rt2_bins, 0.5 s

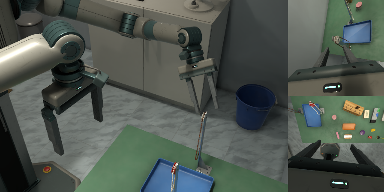R 634 -80 475, 0 0 -100, 0 -100 0, 128. L 764 394 280, 56 -36 -75, -82 -37 -43, 60. Camera 1110 -456 1083, -45 62 -64, 81 59 0

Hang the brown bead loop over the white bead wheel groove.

0 128 128 128 128 128 128 0 109 134 138 128 128 128 136
